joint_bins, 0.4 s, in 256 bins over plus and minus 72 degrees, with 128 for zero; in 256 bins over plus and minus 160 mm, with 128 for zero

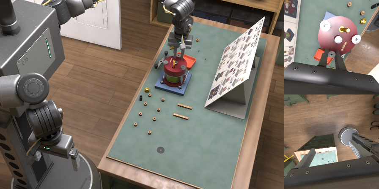R joints 158 38 -140 107 -78 46 -135, 440 -371 458, 0 0 -100, -99 -10 0, 110. L joints 103 52 -118 76 -75 12 34, 551 505 158, 0 0 -100, -99 -17 0, 22. Torso joints 848. Base. Camera 868 -813 1418, -23 61 -76, 93 37 2

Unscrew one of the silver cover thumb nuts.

128 128 128 128 128 128 128 255 128 128 128 128 128 128 213 30 129 128 128 128
